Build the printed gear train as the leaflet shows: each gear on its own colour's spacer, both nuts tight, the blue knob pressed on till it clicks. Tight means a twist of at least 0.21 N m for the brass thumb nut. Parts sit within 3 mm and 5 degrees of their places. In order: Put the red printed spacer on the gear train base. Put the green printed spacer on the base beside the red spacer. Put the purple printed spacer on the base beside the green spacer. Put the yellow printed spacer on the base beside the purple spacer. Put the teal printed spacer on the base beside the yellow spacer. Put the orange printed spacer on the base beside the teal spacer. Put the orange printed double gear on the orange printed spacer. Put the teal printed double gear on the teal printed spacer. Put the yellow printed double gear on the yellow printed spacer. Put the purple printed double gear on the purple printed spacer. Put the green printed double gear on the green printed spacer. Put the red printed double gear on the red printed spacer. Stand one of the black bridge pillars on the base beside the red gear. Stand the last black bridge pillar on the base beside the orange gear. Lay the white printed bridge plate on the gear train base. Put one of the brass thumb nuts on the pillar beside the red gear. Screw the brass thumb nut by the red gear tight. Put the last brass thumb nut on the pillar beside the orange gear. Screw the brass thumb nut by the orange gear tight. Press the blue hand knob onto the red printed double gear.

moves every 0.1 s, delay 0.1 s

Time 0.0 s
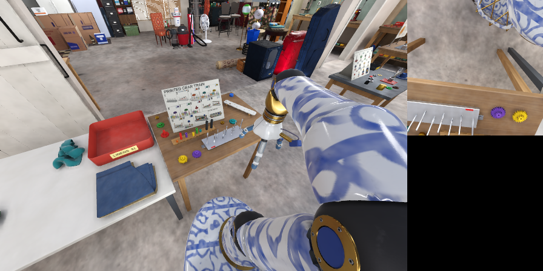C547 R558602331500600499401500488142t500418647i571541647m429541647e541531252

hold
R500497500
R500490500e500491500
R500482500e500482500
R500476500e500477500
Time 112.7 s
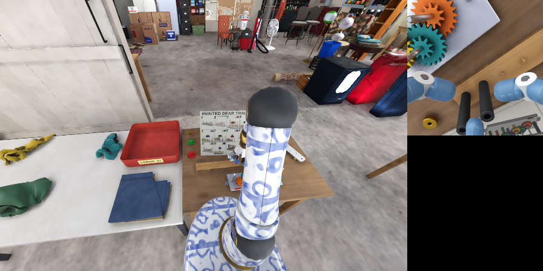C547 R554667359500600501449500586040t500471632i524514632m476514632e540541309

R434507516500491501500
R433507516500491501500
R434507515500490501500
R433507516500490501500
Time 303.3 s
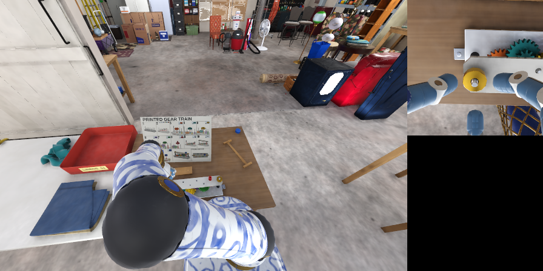C547 R460657322500600500593500463041t500472646i525514646m475515646e490547263

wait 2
Rt500497501i502501501m498501501
Rt500486504i512507504m488507504
Rt500468505i528516505m472516505
Rt500459501i538522500m462522500
Rt500465497i533519496m467519496
Rt500478495
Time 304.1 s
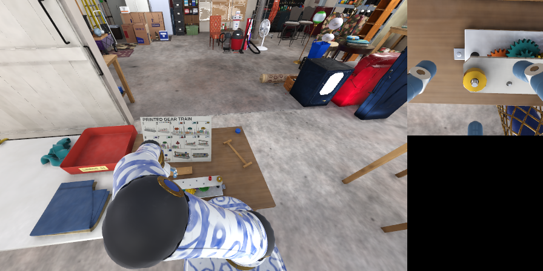C547 R460657322500600500593500463117t500433651i558533651m443533651e490547263

Rt500488497m491505497
Rt500495498
hold
R503498504t500507500i496498500m504498500
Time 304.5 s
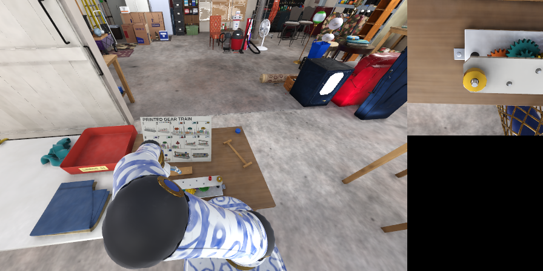C547 R460657322500600500593500463142t500417647i570541647m430541647e490547263

R510492511t500513500i491495499m509495499
R518485519t500512500i491495499m509495499
R526478528t500509499i491495499m509495499
R531472535t500506500i490494500m510494500
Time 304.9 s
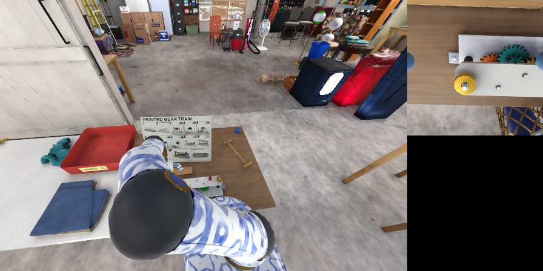C547 R464654327500600499593500463127t500429647i562536647m438536647e492546265

R536469539t500505500i489494500m511494500
R539469541t500505500i489494500m511494500
R540470543t500506500i490494500m510494500
R540473544t500507500i490494500m510493500
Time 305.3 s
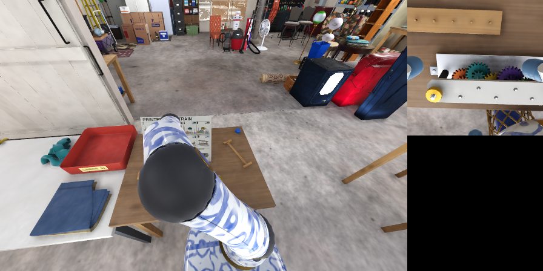C547 R479641343499600499593500463102t500437647i550529647m451529646e499541274

R541477545t500509500i490494497m510494497
R542480546t500509500i490494493m510494493
R542484547t500509500i490494489m511494489
R543489547501500499500t500508500i489494489m511494489e499514539
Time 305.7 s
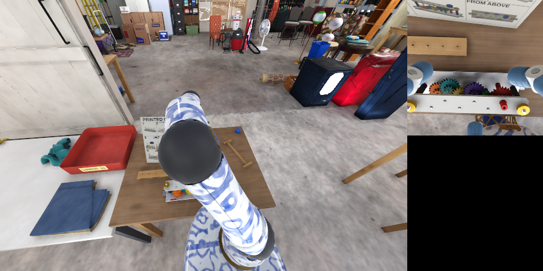C547 R496631362499600499593500463075t500447647i536521643m464521643e502542286

R544493548t500511494i490494493m510494493
R544496548500493499500t500512490i490494497m509495497
R545499548497479499500t500511488i491495499m509495499
R544503548495467498500t500512492i489494500m511494500
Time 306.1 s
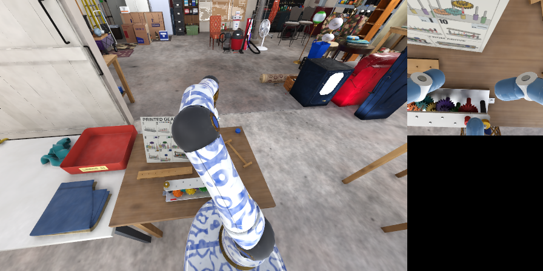C547 R515627383500600498594499467046t500461641i524513633m476514633e503549305

R543507549495460497500t500509496i489494500m510494500
R542513548495456496500t500507499i495497500m505497500
R541520546495455495500t500505499i495497499m505497499
R539526544497455494500t500505500m503498500
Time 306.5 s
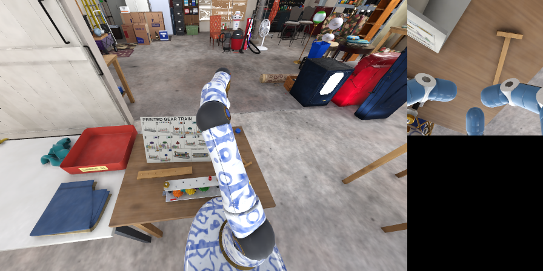C547 R533629403508599491598495521021t500473633i512507633m487507633e515563329

R536532542498455493500t500507500
R533538539499455492500t500512500
R531543536500455492500t500503499i497498499m503498498
R529546534502455492500t500506495i491495493m510494492
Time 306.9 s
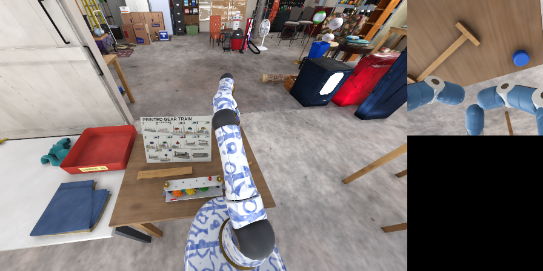C547 R550643421522598495563490577010t500483633i509506632m490506633e526581343

R528548533504454492500t500504500i501500501m500501500e502516507
R527548533505454492500t500504499i497499498m503499498e504513505
R527548532506454492500t500499502i503502502m497503502e511512506
R527545530507455493500t500501502
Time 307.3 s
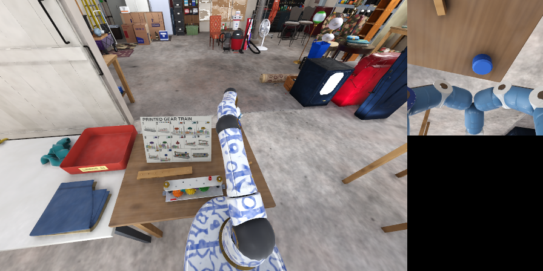C547 R563663435528595515501484599003t500488631i507504631m493504631e531590347

R524540526508455494500t500501502m498502502
R519532520508455496500t500501500i501501501
R513523514509454497500
R508513509508463498500
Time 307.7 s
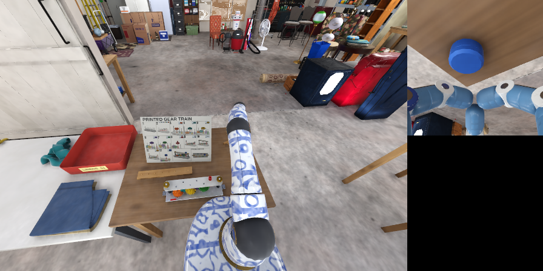C547 R574680447518591538440479577006t500489633i510505632m491505632e543595349

R502503505505480499500
hold
hold
R499500500
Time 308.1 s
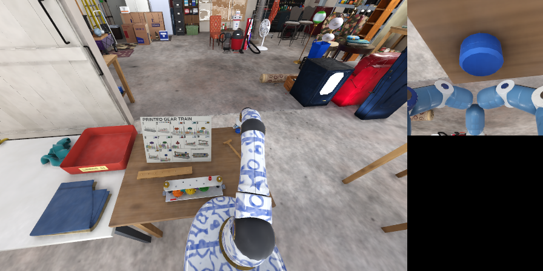C547 R576684450505587548417476551006t500489632i510505633m491505633e555594348

R499501503
R497504508
R496509510
R497515507
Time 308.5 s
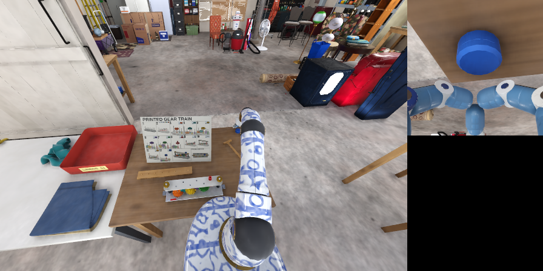C547 R575684451504587548417476551006t500489632i510505633m491505633e554597349

R499517503
R500514501
R500509500
hold
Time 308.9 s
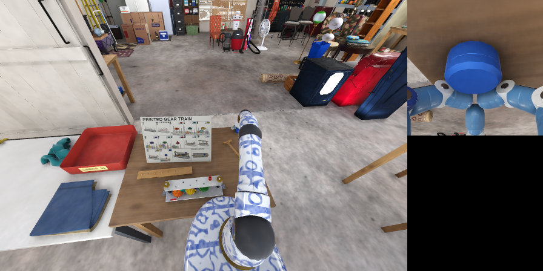C547 R574691453504587548417476551006t500489632i510505633m491505633e554604350

R500500499
R500499496
R499500491
R498500487
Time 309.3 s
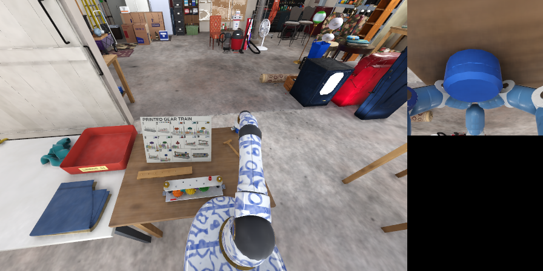C547 R574692452504587549417476551006t500489632i510505633m491505633e554603350

R498499483
R499499480
R498499476
R497500473
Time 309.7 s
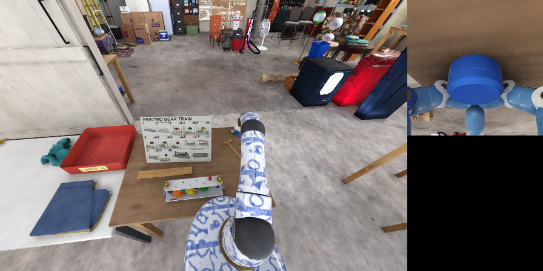C547 R574692446504587549417476551006t500489632i510505633m491505633e555594348

R498500472
R498500475
R498500480
R499500486
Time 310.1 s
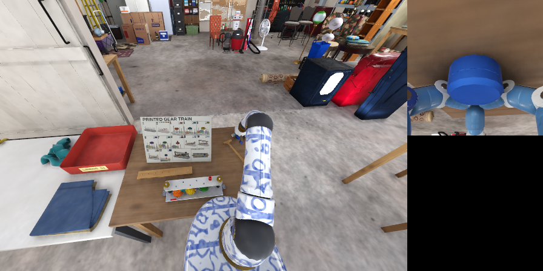C547 R573691434504587549417475551006t500489632i510505633m491505633e557583344

R500500492
R500500496
hold
hold
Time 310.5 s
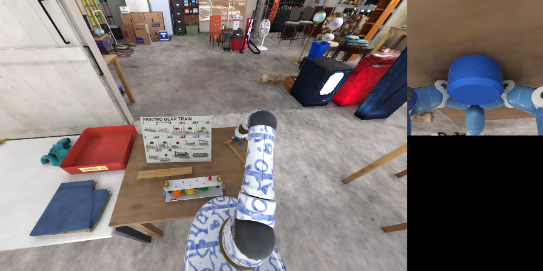C547 R572692430504587549417476551006t500489632i510506633m491505633e558580342

R500496501493496501500t500498500i502501500m498501500
R500492502486492501500t500492500i507504500m493504500
R500488501483491500500t500487500i511507500m488507500e490512507
R500485497482491500500t500484500i514508500m485508500e491514508
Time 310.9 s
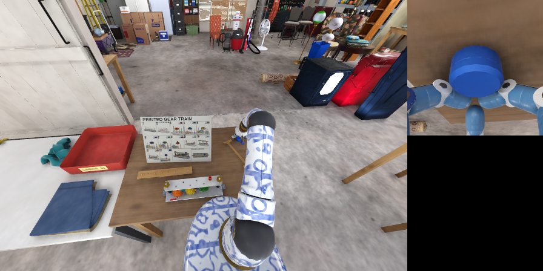C547 R572690430501592540415480548011t500486632i512507633m488507633e557582343

R498486489482491499500t500487501i513507501m487507501
R498490482482491499500t500492501
R498494482482491498500
R498497486483491498500
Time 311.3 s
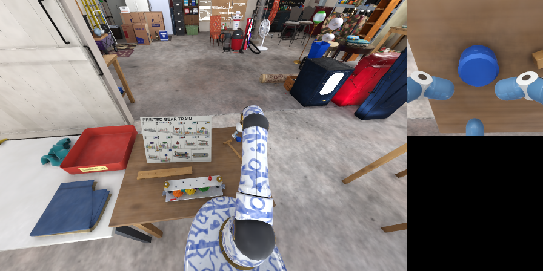C547 R572685425498599515409492540046t500469633i527515633m473515633e554586346

R499498492489495498500
hold
hold
hold
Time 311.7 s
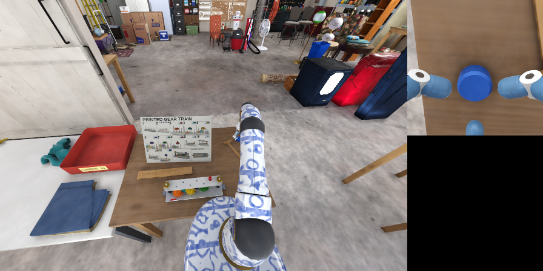C547 R571684421500600499406500533049t500467633i528516633m472516633e553592348

R500506500
R499512500
R499516500
R500516500
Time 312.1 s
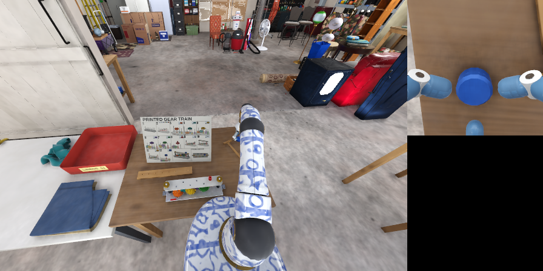C547 R571686421500600499406501533049t500467633i528516633m472516633e553593348

R500513500
R500509500
R500504500
hold
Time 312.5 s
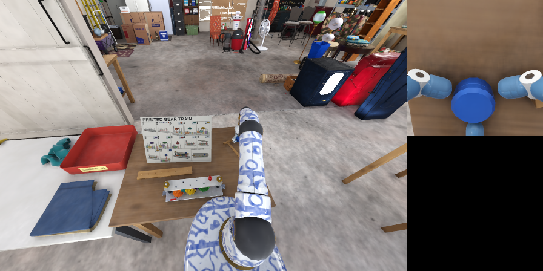C547 R571692421500600499406501533049t500467633i528516633m472516633e553597349

hold
R500499500t500505499i496498499m504498499
hold
R500499500
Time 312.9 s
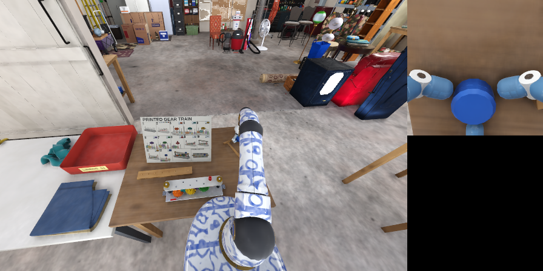C547 R571692421500600499406500533044t500470633i526515633m474515633e553597349

Rt500502500i495498500m505498500
Rt500507500i496498500m504498500
Ri496497500m504497500
Rt500502499i496498498m504498498
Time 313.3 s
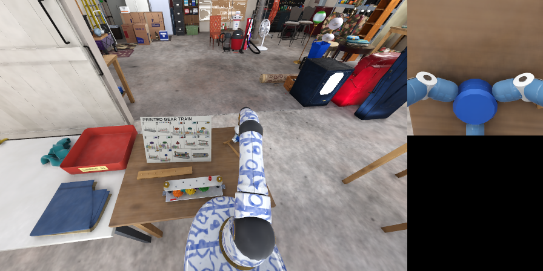C547 R571692421500600499406500533036t500475633i523513633m477514633e553597349

Rt500506495i489493493m511493493
Rt500511492i483490488m517490488
Rt500513493i482490488m518489488
Rm517490489
Ri483491489
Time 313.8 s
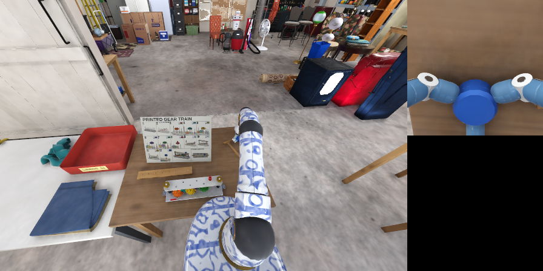C547 R571692421500600499406500533034t500475632i522512632m478513632e553597349

hold
hold
R500495500500501501500
R500490500500503501500
R500484500500504500500
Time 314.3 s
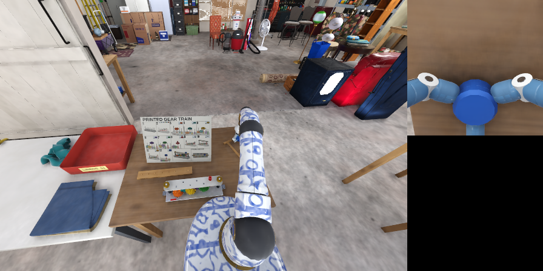C547 R571691421500600499406500535034t500475632i522512632m478513632e553597349

R500480499500504500500
R500473500500505500500
R500469499500505500500
R498463497499504500500
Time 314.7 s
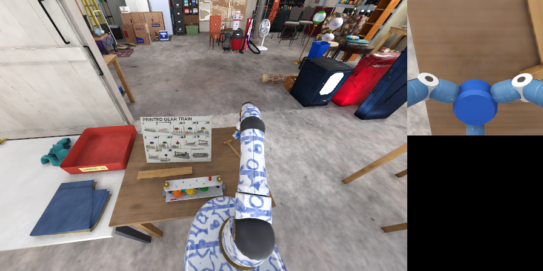C547 R571681421500600500409500541034t500475632i522512632m478513632e553591347

R495460493499504500500
R489461482500504500500
R481465470500504500500
R473476458499504500500
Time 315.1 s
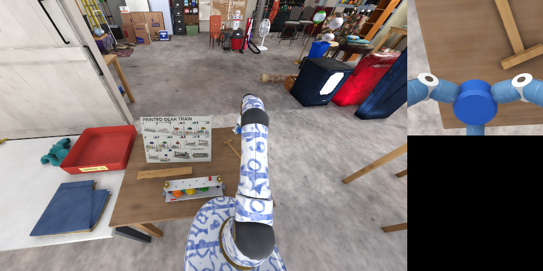C547 R568665416500600500411500546034t500475632i522512632m478513632e550578342

R468489450499505500500
R466496446499505501500
R466499445499504501500e479464467
R465500445499504500500
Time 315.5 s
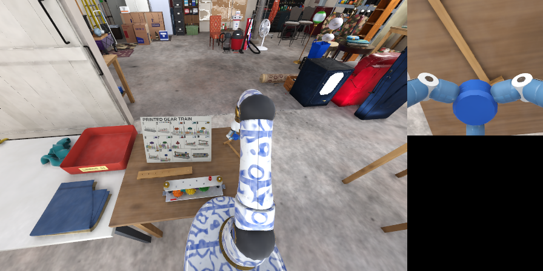C547 R555661395499600501415499552034t500475632i522512632m478513632e542557329

R464500445498504500500
R465500446498504500500
R466500446499504500500
R465500446499504500500
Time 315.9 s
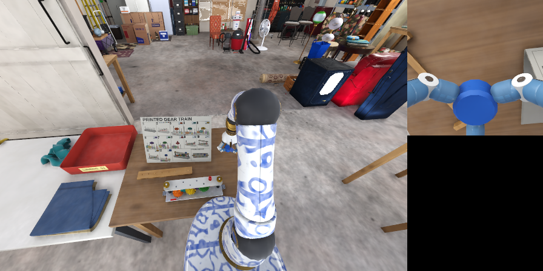C547 R540661372500600501418500557034t500475632i522512632m478513632e535544313

R465500445499504501500t500513492i482492489
R466500446498504501500
R466500447498504500500
R469500452499504500500
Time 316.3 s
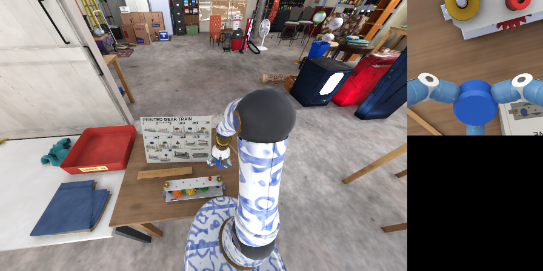C547 R525661348499600500422499562034t500476632i521512632m478513632e531536298

R474500460499504501500
R481500470499505501500
R487500480499504500500
R493500490499502500500
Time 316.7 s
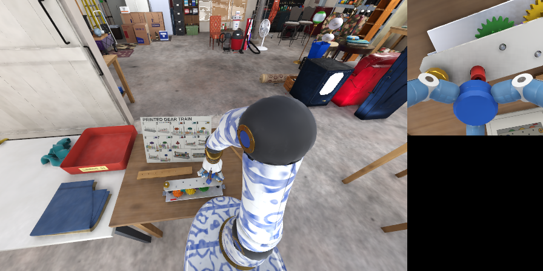C547 R516661333500600500426499568034t500476632i522513632m478513632e531533287

hold
hold
R500500500
hold
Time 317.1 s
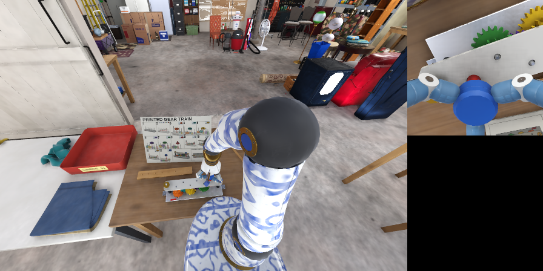C547 R515661331500600500427500568034t500476632i521513632m478513632e531533286

R501502499
R501504499
R501504499
R500504499
R500504500
